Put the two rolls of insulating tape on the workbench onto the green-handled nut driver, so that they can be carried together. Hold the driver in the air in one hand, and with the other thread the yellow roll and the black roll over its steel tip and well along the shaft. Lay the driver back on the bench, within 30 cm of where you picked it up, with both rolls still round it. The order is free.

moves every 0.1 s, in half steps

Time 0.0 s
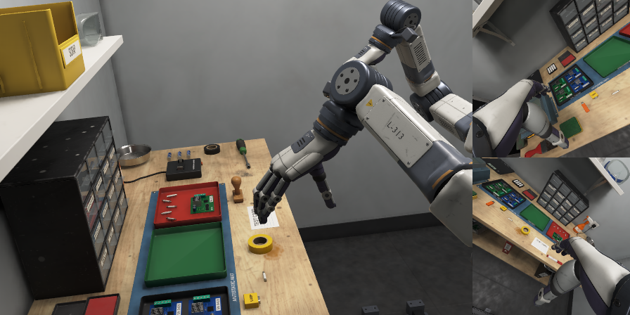C524 R568594529500600500400500492096t515488623i521606624m504606625r487607622l472604602e629610566 L516602419500600500600500508096t515512623i521394624m504394625r487393622l472396602e571582349

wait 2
Li501500500r500511501l500502501
Li502500500m501500500r500542494l502524507
Lm502500500r502564467l506554496
Li502500500r503553447l507562469
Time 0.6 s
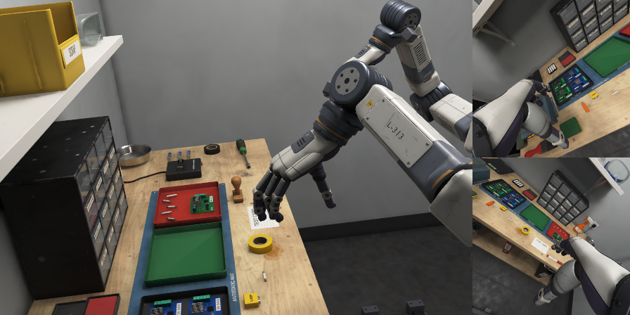C524 R568594529500600500400500492096t515488623i521606624m504606625r487607622l472604602e629610566 L515602419500600500600500508096t515512623i523395624m505394625r488435615l474420609e571582349

Lr502526452l504540454
Ll502514464
Lr500500493l501500484
Lr500500498l501500497
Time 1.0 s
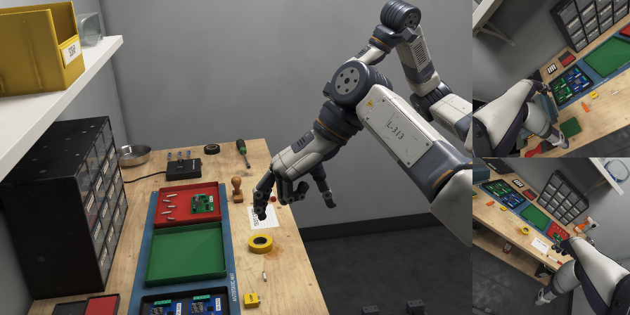C524 R568594529500600500400500492096t515488623i521606624m504606625r487607622l472604602e629610566 L515602419500600500600500508096t515512623i524395624m506394625r490460568l478462564e571582349

Lr500499499l501500498 B500498500
Ll500500498 B500494499
B500488497
Ll500500498 B500481496
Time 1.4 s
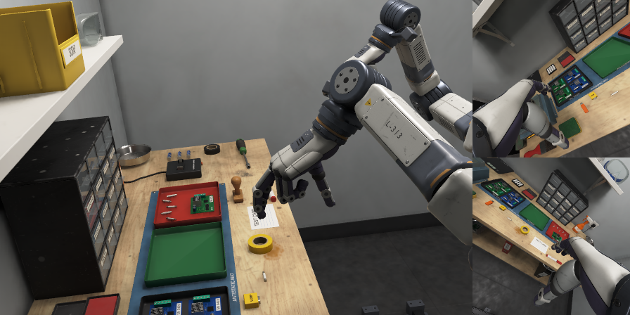C524 R568594530500600500400500492096t515488623i521606624m504606625r487607622l472604602e630610569 L515602420500600500600500508096t515512623i524395624m506394625r490460567l479461562e571582351

B500474495
B500468493
B500462492
B501457491
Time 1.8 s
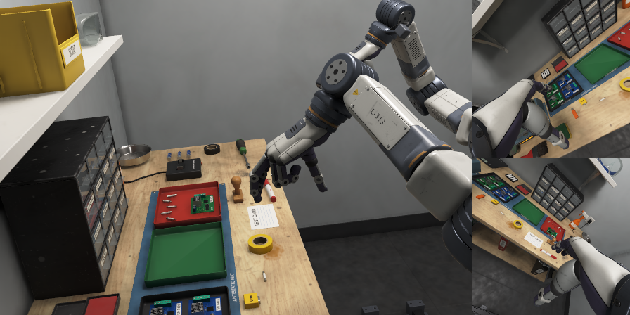C524 R569594543500600500400500494096t515488623i521606624m504606625r487607622l472604602e631610582 L514602434500600500600500506096t515512623i524395624m506394625r490460566l478461560e568582365

B501451490
B501447489
B502442488
B503438487
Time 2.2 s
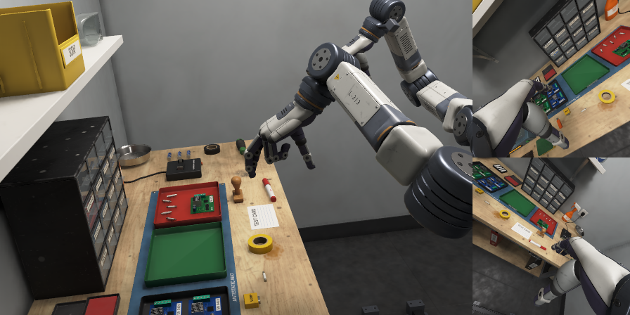C524 R571594570500600500400500498096t515488623i521606624m504606625r487607622l472604602e634610604 L513602463500600500600500503096t515512623i524395624m506394625r490460566l478461560e564582390

B504434486
B504432486
B505429485
B506427485
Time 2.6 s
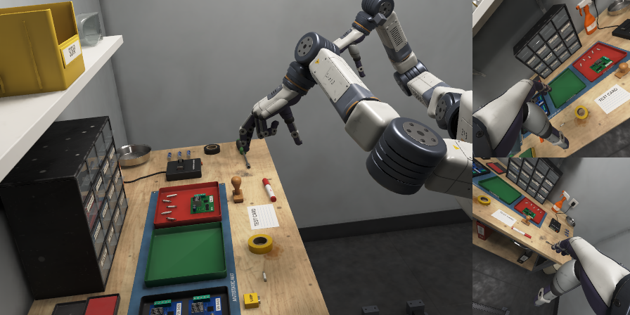C524 R573595602500600500400500502096t515488623i521606624m504606625r487607622l472604602e638610633 L510602497500600500600500498096t515512623i524395624m506394625r490460566l478461560e559582422

B507424484
B508423484
B509423484
B510425484
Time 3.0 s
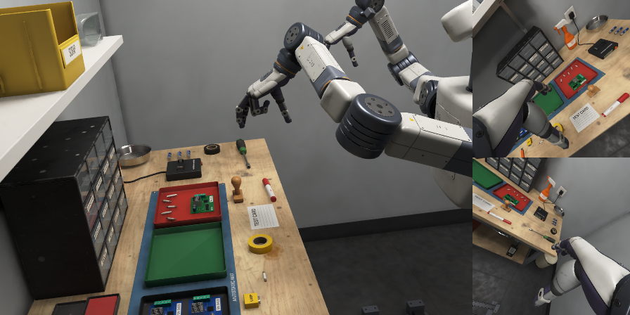C524 R575594633500600500400500506096t515488623i521606624m504606625r487607622l472604602e642610666 L509602531500600500600500494096t515512623i524395624m506394625r490460566l478461560e554582458

B511426484
B511426484
B511427485
B512430485
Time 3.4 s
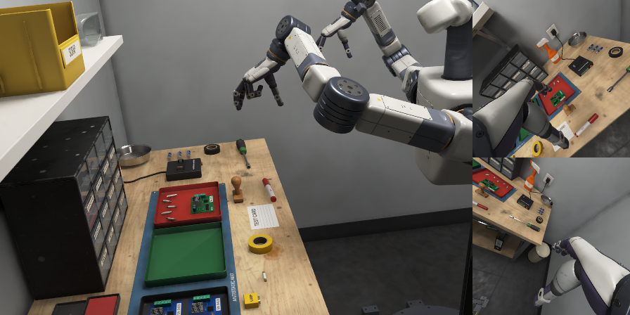C524 R578594672500600500401500511096t515488623i521606624m504606625r487607622l472604602e646610697 L507602573500600500599500489096t515512623i524395624m506394625r490460566l478461560e548582494

B513434486
B513438487
B512441488
B511446488
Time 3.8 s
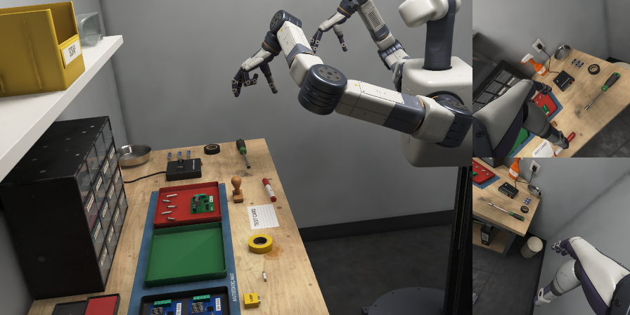C524 R580595699500600500401500514096t515488623i521606624m504606625r487607622l472604602e649610724 L505602603500600500599500486096t515512623i524395624m506394625r490460566l478461560e544582525

B512450489
B511455490
B510459491
B508466493
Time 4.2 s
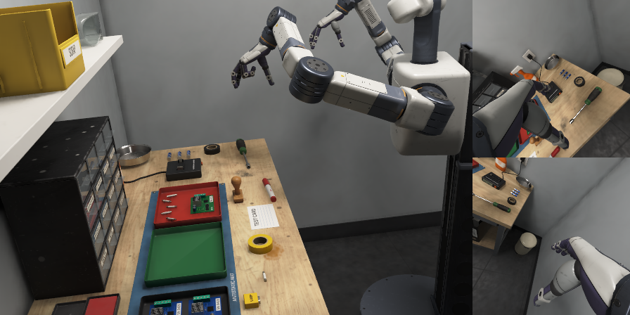C524 R583595722500600500402500517096t515488623i521606624m504606625r487607622l472604602e652610744 L505602628500600500599500483096t515512623i524395624m506394625r490460566l478461560e541582548

B507472494
B506479495
B505484496
B503490498
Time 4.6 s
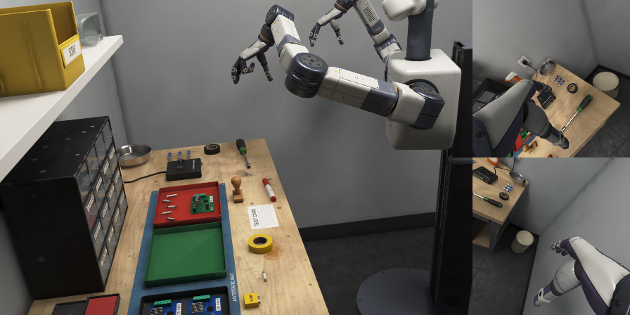C524 R584595735500600500402500519096t515488623i521606624m504606625r487607622l472604602e653610754 L504602643500600500598500481096t515512623i524395624m506394625r490460566l478461560e539582560

hold
hold
hold
hold
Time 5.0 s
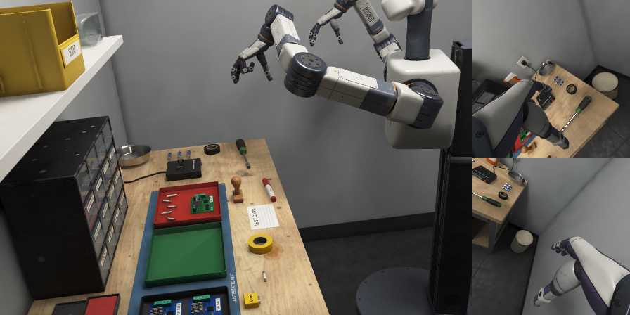C524 R584594735500600500402500519096t515488623i521606624m504606625r487607622l472604602e653610755 L504602643500600500598500481096t515512623i524395624m506394625r490460566l478461560e539582561

hold
hold
hold
hold
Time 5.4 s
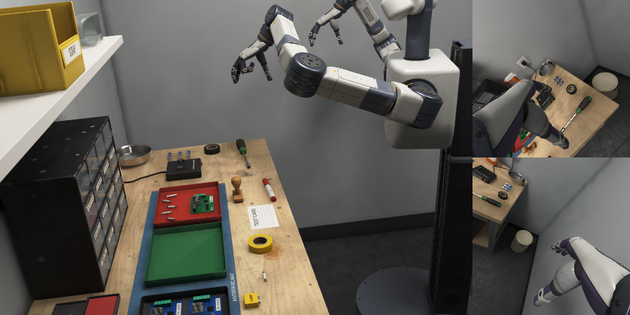C524 R584595736500600500402500519096t515488623i521606624m504606625r487607622l472604602e653610755 L504602644500600500598500481096t515512623i524395624m506394625r490460566l478461560e539582561

hold
hold
hold
R488512492498498504500t500506501i500494501m500493500r500493500l500495503 L488512504502498500500t500494501i500508501m500507500
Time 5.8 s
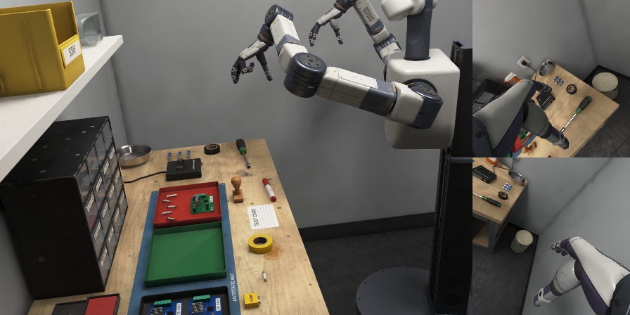C524 R584595736500600500402500519096t515488623i521606624m504606625r487607622l472604602e653610755 L504602644500600500598500481096t515512623i524395624m506394625r490460566l478461560e539582561

R475526479498496510500t500512501i500488501m500488500r500488500l500491505 L474526507506496500500t500488501m500512500
R455548467496492516500i500486501m500488500r500488500 L454548515510492498500t500492501i500507501m500512500
R441562456493490522500t500513500i500488500m500488500r500488500l501491504 L437564518512490498500t500494500i500505500m500505500
R431572450491488526500t500512500i500489500m500488500r500488500l501490503 L427574524514488498500t500496500i500502500l500499499
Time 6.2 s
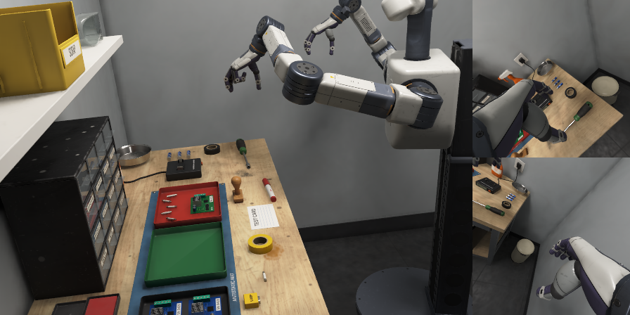C524 R575604729489599496402489514073t515503624i521589626m504591625r488591622l472594608e652618755 L495611647501600506599500486082t515502624i524405626m506406625r490460566l478461560e537588562

R429574446491488528500t500512500i500490500m500488500r500489500l501490502 L423578524516486500500t500488501i500506501m500504500r500500498l501499498
R427572444491488526500t500509500i500496500m500498500r500494500 L423578524516486500500t500495501i500501500m500503500r500500499l501500499
R424568442491488522500t500504500i500497500m500496500r500497500l500497500 L423578522516486500500t500501500m500501500e491546522
R418560438494488516500t500509500i500495500 L423578524516486500500r500500501l500500501e495544524
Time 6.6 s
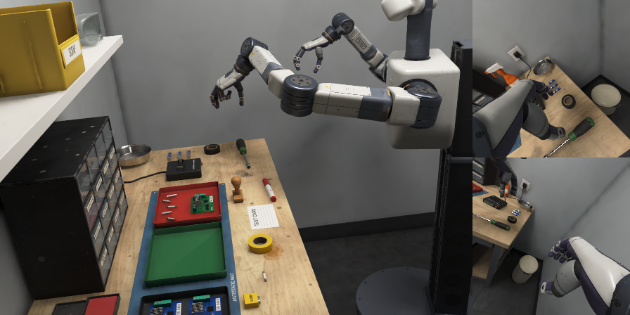C524 R561616719475596490403476508056t515513624i521583626m504585625r488583622l473585609e649632753 L482625651501599516600500494073t515495625i524407626m506408625r490460565l479461559e535598566

R416550438498488512500t500499500i500499500r500499500 L425578522516486500500
R425536444500490506500 L437570520514490500500
R435526454502494502500t500496500e520310503 L450560515510492500500t500501500
R443516460502496498500e500292486 L460552513510492502500
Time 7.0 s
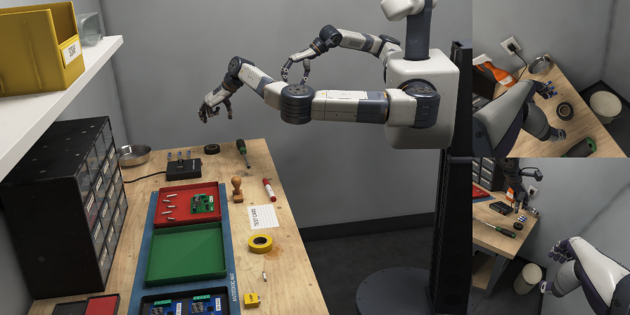C524 R545624707472595488404472501054t515513624i521581626m504581625r488582622l473584609e652610755 L468639656500597525600500502078t515499624i524406626m506407625r490460566l479461560e534606572

R439512456504494494500e459296465 L464554511508492502500
R425508446504492490500e417318450 L464566511508492500500
R412506440508492484500e386338433 L466568511508494500500
R402502431511492480500 L474560507506496500500
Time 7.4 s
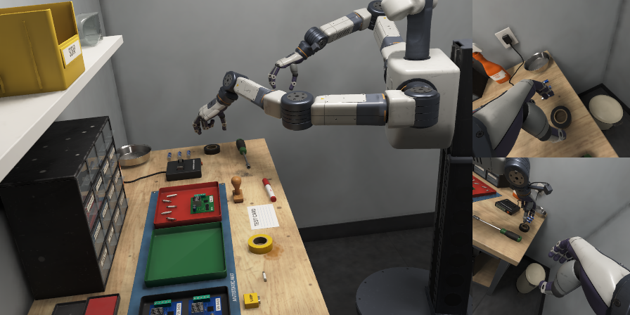C524 R532627698481598491402480495054t515512624i521581626m504581625r488582622l473584609e639574747 L462651658498595530600500507078t515500625i524406626m506407625r490460566l479461560e535612576

R398496427513492476500 L484542504504498500500
R400492425513492476500e356444422 L492520502
R412494432511492478500e371490447
R431496448508494484500e399516467
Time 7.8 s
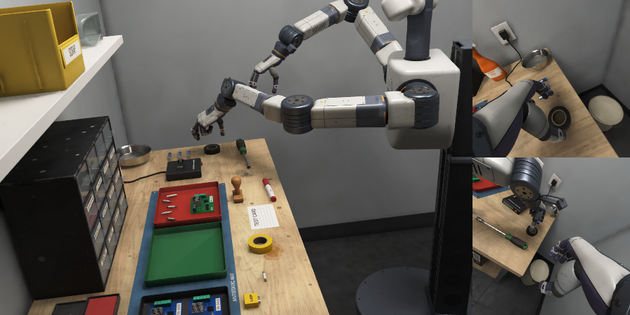C524 R516626685495600498401495490054t515512624i521581626m504581625r488582622l473584609e612561732 L460656658498595531600500507078t515500625i524406626m506407625r490460566l479461560e535616578

R455498467504496488500e433518480
R480498485e468512491
hold
R500498500
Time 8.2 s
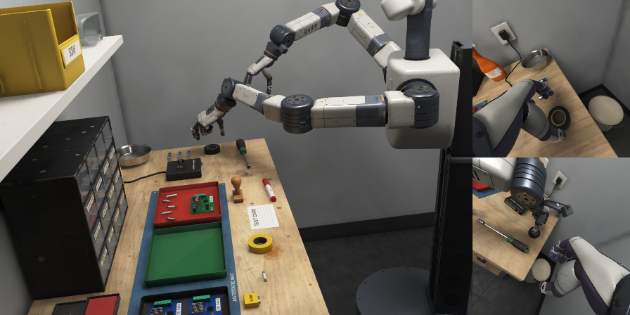C524 R510625681500600500401500488054t515512624i521581626m504581625r488582622l473584609e603564730 L460655659498595531600500507078t515500625i524406626m506407625r490460566l479461560e535615578

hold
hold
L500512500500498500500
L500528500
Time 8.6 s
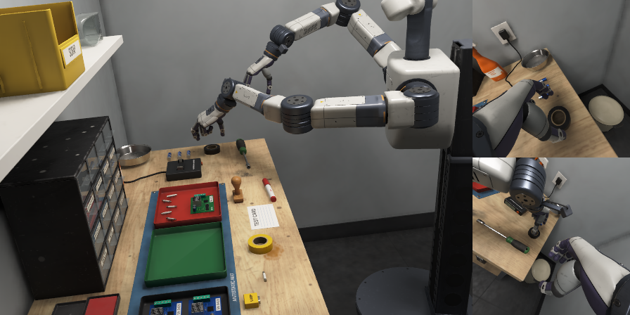C524 R510625681500600500401500488054t515512624i521581626m504581625r488582622l473584609e603564730 L460657659498595531600500508078t515500625i524406626m506407625r490460566l479461560e535616578

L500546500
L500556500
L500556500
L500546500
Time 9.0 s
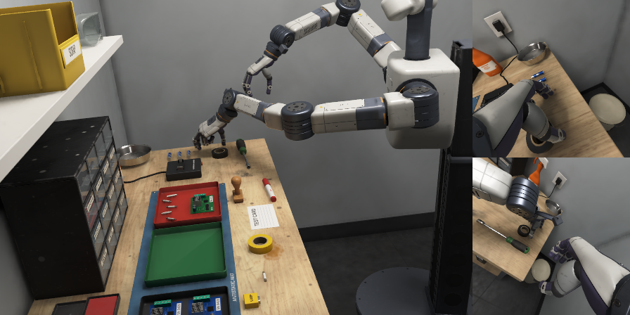C524 R510625681500600500401500488054t515512624i521581626m504581625r488582622l473584609e603564730 L460667659498595531600500508078t515500625i524406626m506407625r490460566l479461560e535621578

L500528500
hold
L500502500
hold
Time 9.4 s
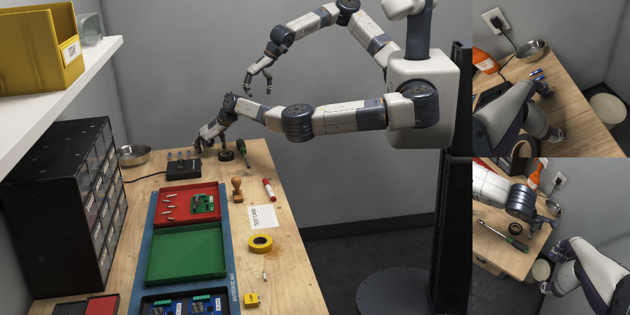C524 R510625681500600500401500488054t515512624i521581626m504581625r488582622l473584609e603564730 L460669659498595531600500508078t515500625i524406626m506407625r490460566l479461560e536623578

hold
L500482500
L500462500e498476496
L502444494500508500500e494470484
L506442488500518500500e493468468
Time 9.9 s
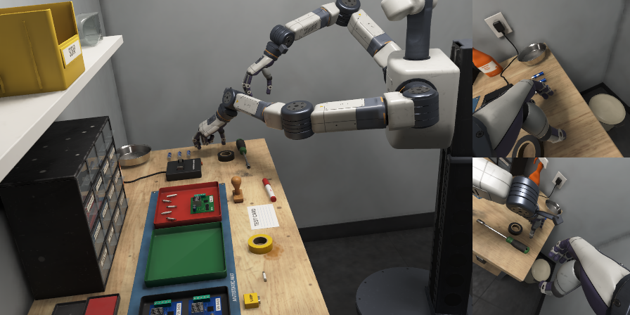C524 R510625681500600500401500488054t515512624i521581626m504581625r488582622l473584609e603564730 L460663658498595531600500507078t515500625i524406626m506407625r490460566l479461560e535619577

L513458480500528500500e491484454
L515478478500536500500
L515496476500540500500
R500502500 L515500476502540500500
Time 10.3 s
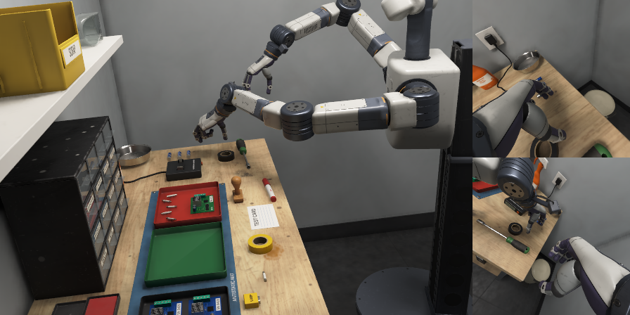C524 R510625681500600500401500488054t515512624i521581626m504581625r488582622l473584609e603564730 L463658654505595530599500485078t515500625i524406626m506407625r490460566l479461560e534618568

L517500474502540500500
L517500474500540500500
L517500474500540500500
L517498476500540500500
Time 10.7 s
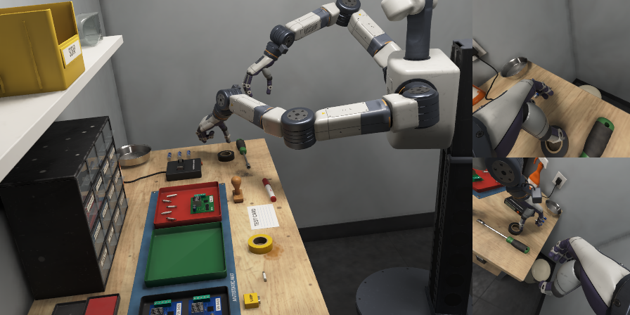C524 R510625681500600500401500488054t515512624i521581626m504581625r488582622l473584609e603564730 L467658650512595528591500459078t515500625i524406626m506407625r490460566l479461560e534621560

L515500476500540500500
L517502476500542500500
L517502476500540500500
L517500478500540500500
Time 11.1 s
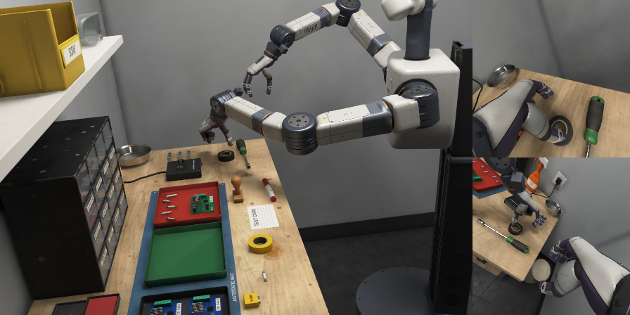C524 R510625681500600500401500488054t515512624i521581626m504581625r488582622l473584609e603564730 L470658645519595524577501436078t515500625i524406626m506407625r490460566l479461560e534624557

L515500478500538498500
L515500480500536498500
L512500484500528500500
L508500490500520500500e500492500
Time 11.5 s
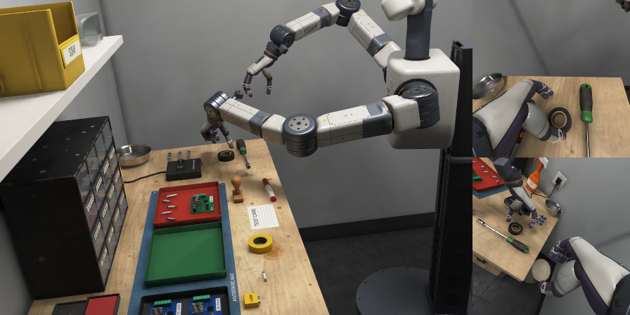C524 R510625681500600500401500488054t515512624i521581626m504581625r488582622l473584609e603564730 L473658641525595519560500420078t515500625i524406626m506407625r490460566l479461560e534625557

L504500494500510500500e500496500
Le500496500
hold
hold
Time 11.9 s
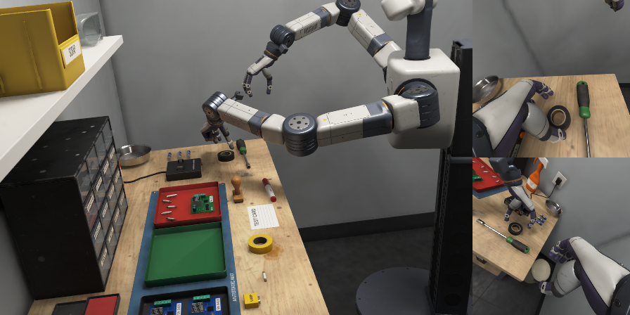C524 R510625681500600500401500488054t515512624i521581626m504581625r488582622l473584609e603564730 L474658640526595518557500418078t515500625i524406626m506407625r490460566l479461560e534624557

hold
L500514498
L500528498
L500542498498500500500
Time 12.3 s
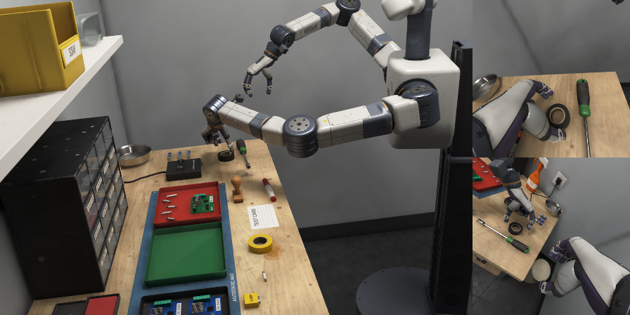C524 R510625681500600500401500488054t515512624i521581626m504581625r488582622l473584609e603564730 L474661640526595518557500418078t515500625i524406626m506407625r490460566l479461560e534625557

L498544500
L500542500
L500534500
L502520500
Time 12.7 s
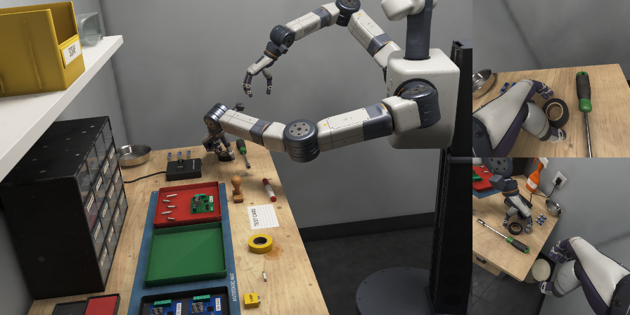C524 R510625681500600500401500488054t515512624i521581626m504581625r488582622l473584609e603564730 L473669640526595517557500418078t515500625i524406626m506407625r490460566l479461560e535629557

hold
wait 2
Lt500489500i500511500m500512500
hold
Lt500489500i500511500m500512500
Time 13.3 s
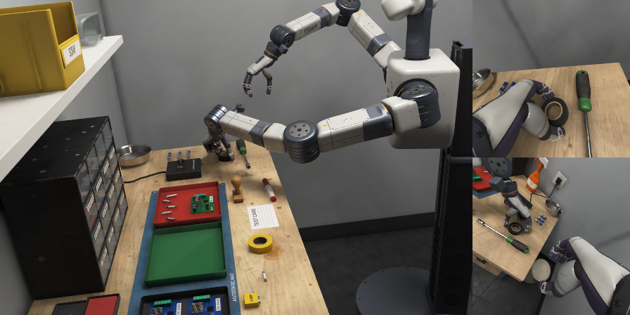C524 R510625681500600500401500488054t515512624i521581626m504581625r488582622l473584609e603564730 L474669640526595517557500418062t515492625i524415626m506415625r490460566l479461560e535630557

Lt500497500i500504500
Lt500502500i500505500m501500500
Lt500495500i500502500m500503500r500500499l500500499
Lt501482498i499507499m500508498r500500497l500500497
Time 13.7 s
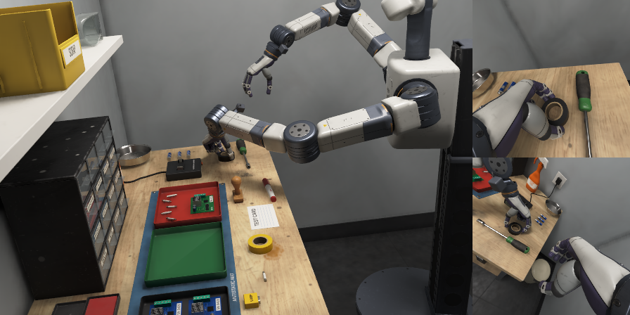C524 R510625681500600500401500488054t515512624i521581626m504581625r488582622l473584609e603564730 L474669640526595517557500418058t515492625i524419626m506419626r490460566l479461560e535630557

Lt502469495i499511499m500514497l501500497
L500490500502500500500t502469494i499513498m500514496r500500497
L498472500504498498500t502468494i499516498m500517496r500500497l501499497
L498444496508496494500t501470494
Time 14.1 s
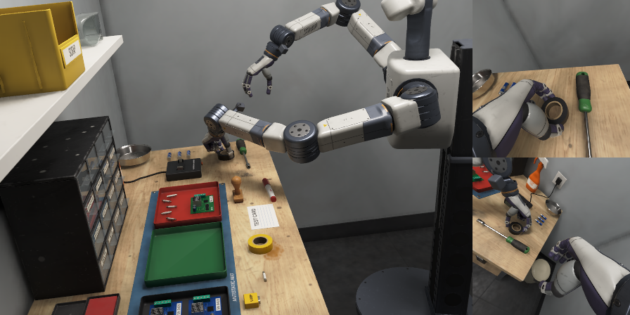C524 R510625681500600500401500488054t515512624i521581626m504581625r488582622l473584609e603564730 L474668640526595518557500418054t515488624i524419626m506419625r490460563l479461557e535629557

L498418490512494490500t501472495i498515498m500516496r500500497
L497402478518492484500t501474495i498513498m500514497r500500497l500500498e497464476
L493400462525488481500t501477496i499511498m500512497l500500498
L491410448529486477500t501479497i499510499m500511498r500499497l500500498
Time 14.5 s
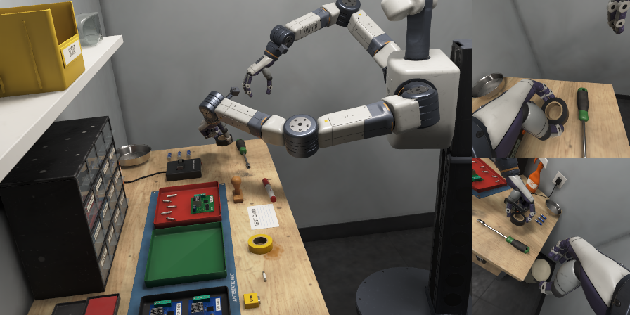C524 R510626681500600500401500488054t515512624i521581626m504581625r488582622l473584609e603564730 L473650637533590530562504421054t515489624i524420625m506420625r490460559l479460553e534623553

L492420442531484475500t501480497l500499498
L492434442531484475500t501481498i499509499m500510498r500499498
L492442442531484475500r500499499
L494452442533486475500r500499499l500499499
